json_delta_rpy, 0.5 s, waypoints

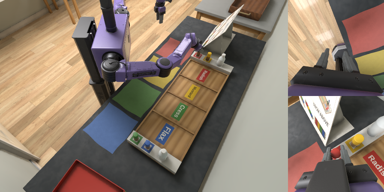R 649 176 906, 55 38 -75, 56 -83 -1, 30. L 340 431 991, 0 -1 -100, 39 -92 0, 44. Base. Camera 289 -862 1800, -5 56 -83, 100 4 -3

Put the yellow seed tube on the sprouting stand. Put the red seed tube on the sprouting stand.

{"right": {"position": {"x": -0.2, "y": -0.6, "z": -11.1}, "grip": 0.21}, "left": {"position": {"x": -0.1, "y": -0.1, "z": 0.1}}}
